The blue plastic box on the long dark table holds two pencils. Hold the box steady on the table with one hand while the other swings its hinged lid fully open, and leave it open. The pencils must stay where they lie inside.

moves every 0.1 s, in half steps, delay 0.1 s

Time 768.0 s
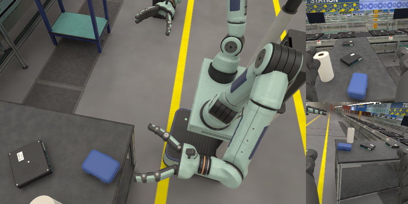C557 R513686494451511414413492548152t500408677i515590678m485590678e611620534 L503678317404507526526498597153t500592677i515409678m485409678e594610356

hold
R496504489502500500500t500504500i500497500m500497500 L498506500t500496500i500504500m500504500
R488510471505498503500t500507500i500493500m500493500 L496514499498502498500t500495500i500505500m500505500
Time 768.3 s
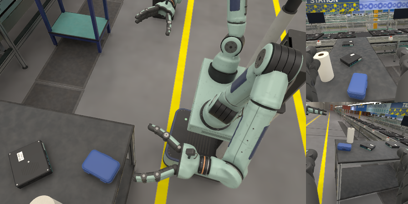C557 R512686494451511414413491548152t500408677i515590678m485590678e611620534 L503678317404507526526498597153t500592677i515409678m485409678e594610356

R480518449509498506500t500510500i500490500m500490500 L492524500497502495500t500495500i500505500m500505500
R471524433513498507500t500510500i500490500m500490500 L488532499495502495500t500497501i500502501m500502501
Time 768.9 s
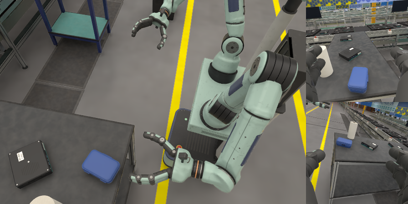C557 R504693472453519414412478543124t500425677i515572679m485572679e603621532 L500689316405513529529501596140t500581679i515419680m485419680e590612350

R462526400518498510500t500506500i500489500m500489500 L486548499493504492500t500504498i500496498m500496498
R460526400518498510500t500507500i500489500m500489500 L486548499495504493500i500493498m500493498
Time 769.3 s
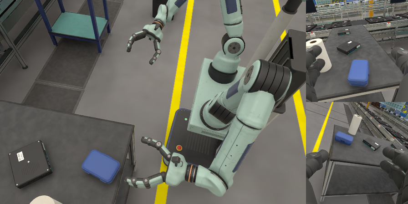C557 R495699451454526415413467537103t500433677i515559678m485559678e593622527 L497699316407519531532503595144t500583677i515418679m485418679e585614344

R462526398518496510500t500509500i500495500m500495500 L486548497493502492500
R460526398518498510500t500509500i500495500m500495500 L486548497495502493500
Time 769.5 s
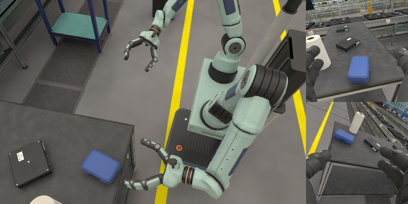C557 R492702440455530416414462533094t500438677i515555678m485555678e587623523 L495705316408523532534505594147t500585677i515416678m485416678e582616341

R462526400516498510500t500509500i500496500m500496500 L486548497495504493500
R462526400516498510500t500504500i500493500m500493500 L486548497493504492500
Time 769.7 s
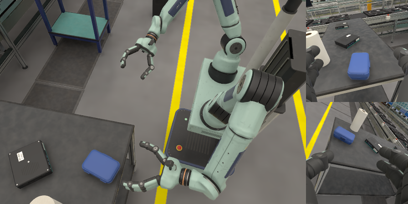C557 R487705429454533417415457530086t500444677i515552678m485552678e581624518 L494710316409525532535505594148t500586676i515416678m485416678e579618338

R460526400516498510500t500497500i500499500m500499500 L486548499493504492500
R460526400518498510500t500499500 L486548499493504492500
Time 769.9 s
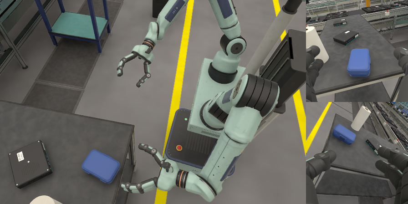C557 R483708419454536419416452526080t500446677i515549678m485549678e575626513 L493715315410528533537507593148t500586676i515416678m485416678e576619335

R460528400518496512500t500503500i500499500m500499500 L484548499493504492500
R460530400518496512500t500504500i500501500m500501500 L484548499494504491500
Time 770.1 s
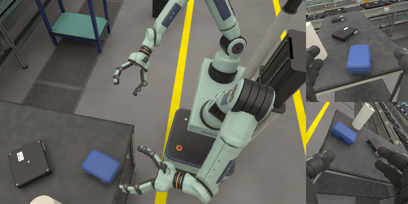C557 R479711408454540421417448521082t500445677i515550678m485550678e569628506 L491720315411531534538508592148t500586676i515416678m485416678e574621333

R459532401518498512500 L484546499494504491500
R459534403518498512500 L484544501493504492500
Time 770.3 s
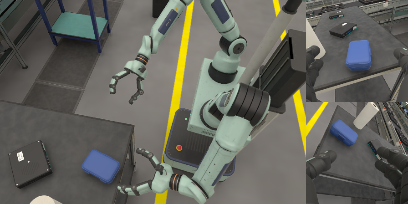C557 R475715398454543422419443516079t500448677i515549678m485549678e563630498 L489725315413535535540509591148t500586676i515416678m485416678e571623330

R457536403520496512500 L484546501493504492500
R457538405520496512500 L481546502494504491500
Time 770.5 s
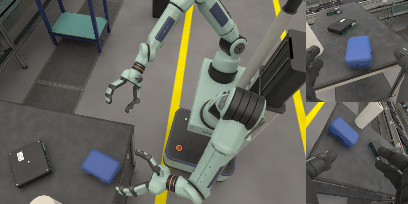C557 R471719387453546425422439511079t500448677i515550678m485550678e559633489 L487730315415538536542510590148t500586676i515416678m485416678e568625328

R456542407522496513500 L479546502494504491500
R456548409521496515500e464556417 L479544504492504490500
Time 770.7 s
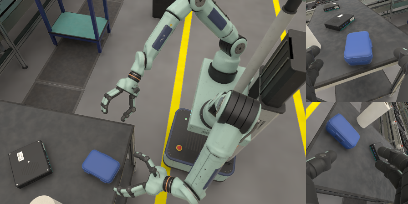C557 R467723377453550427424435505079t500448677i515550678m485550678e555638479 L485735315416541536544510589148t500586676i515416678m485416678e565627327

R459546424520498512500e465558433 L478538506493504492500
R467538442514498509500e477548444 L482528506495502493500
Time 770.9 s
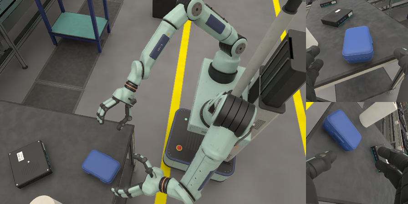C557 R463729368452553431427431498079t500448677i515550678m485550678e551644471 L483740316418545536545511588148t500586676i515416678m485416678e563629325

R470530457510498508500e493534437 L487522505495502495500
R475530462507500506500e499530436 L487518505
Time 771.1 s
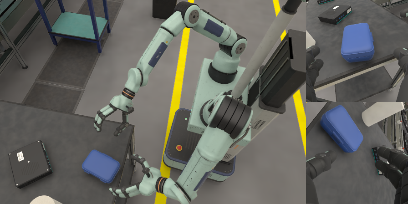C557 R460733363451555433429430494079t500448677i515550678m485550678e548649466 L481743316420547536546511588148t500586676i515416678m485416678e561631325

R476532466504500503500e494534450 L487518505
R479528475e491532467 L489514506
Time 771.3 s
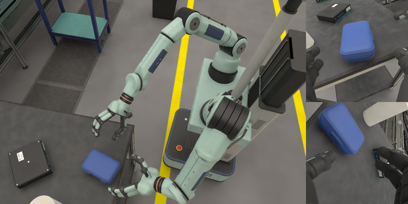C557 R457736359450556434430429492079t500448677i515550678m485550678e548652458 L480745317420548536547512588148t500586676i515416678m485416678e559632324

R484520486e492524482 L491508504
R494508491e493514492 L495504503
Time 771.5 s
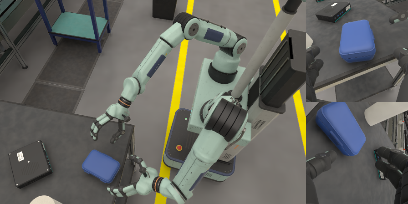C557 R455739356450556434431429491079t500448677i515550678m485550678e548655454 L479747317420548536547512588148t500586676i515416678m485416678e558633323

Re496506499
hold
